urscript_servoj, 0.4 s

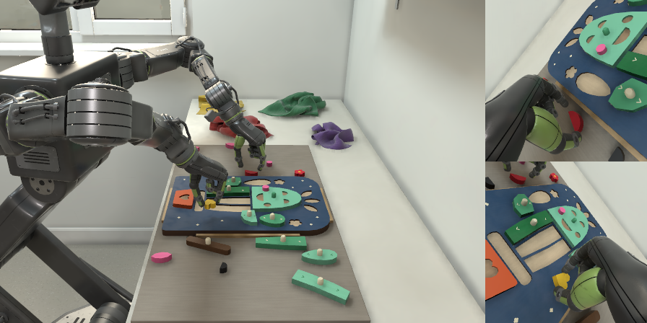R joints 111 30 -120 131 50 -52 84, 380 -29 876, 0 -1 -100, 82 57 -1, 12, tips 15 28 124, 15 65 125, 7 45 63, -10 42 56, -22 41 51. L joints 95 70 -109 129 48 -56 64, 430 241 849, 0 0 -100, -99 16 0, 28, tips 15 -17 125, 15 -76 125, 6 -43 74, -10 -40 66, -21 -39 59. Torso joints 351. Base. Camera 646 -957 1433, -18 89 -43, 98 20 1
servoj([1.9421, 0.5253, -2.1029, 2.2899, 0.8745, -0.9140, 1.4631]) # right
rq_move(223) # right
set_thumb([0.015, 0.028, 0.124]) # right
set_index([0.015, 0.065, 0.125]) # right
set_middle([0.007, 0.045, 0.063]) # right
set_ring([-0.010, 0.042, 0.056]) # right
set_little([-0.022, 0.041, 0.051]) # right
servoj([1.6493, 1.2170, -1.9095, 2.2508, 0.8327, -0.9851, 1.1243]) # left
rq_move(182) # left
set_thumb([0.015, -0.017, 0.125]) # left
set_index([0.015, -0.076, 0.125]) # left
set_middle([0.006, -0.043, 0.074]) # left
set_ring([-0.010, -0.040, 0.066]) # left
set_little([-0.021, -0.039, 0.059]) # left
set_torso([0.351])
set_base([0.000, 0.000, 0.0000])

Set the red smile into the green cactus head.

servoj([2.0348, 0.4487, -2.2151, 2.2031, 1.1280, -0.4581, 0.8434]) # right
rq_move(255) # right
set_thumb([0.016, 0.036, 0.122]) # right
set_index([0.016, 0.056, 0.123]) # right
set_middle([0.007, 0.045, 0.062]) # right
set_ring([-0.011, 0.042, 0.056]) # right
set_little([-0.021, 0.041, 0.051]) # right
set_index([0.015, -0.076, 0.126]) # left
set_middle([0.006, -0.044, 0.074]) # left
set_ring([-0.010, -0.040, 0.065]) # left
set_little([-0.022, -0.040, 0.059]) # left
set_base([0.000, 0.000, -0.0001])
